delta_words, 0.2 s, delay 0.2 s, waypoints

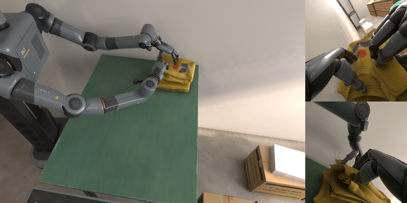R 64 754 855, 33 66 67, 28 -75 60, 8, tips 16 32 124, 24 55 126, 6 58 125, -13 57 121. L 100 774 937, 7 100 -1, -100 7 -1, 85, tips 17 5 124, 28 -97 125, 6 -97 125, -17 -96 121. Base. Camera 858, 1 78 63, 100 -2 0

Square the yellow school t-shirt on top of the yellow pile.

R left 1 down 1 near 4 tipaway 0 close 8t500508499i499492499m500492499r500492500 L left 1 down 3 tipleft 1 close 25t500483502i499510501m500505500r501504500 B500500500
